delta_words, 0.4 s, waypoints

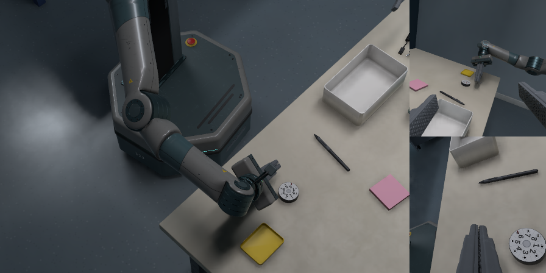R 133 1581 891, 41 62 67, 52 45 -73, 1. L 417 1372 1309, -51 19 -84, -83 -39 41, 128. Camera 1640, -3 85 53, 100 3 0

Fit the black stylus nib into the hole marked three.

R right 3 up 19 near 21 tipaway 9 cw 21 tipleft 20 open 3 L right 0 tipaway 0
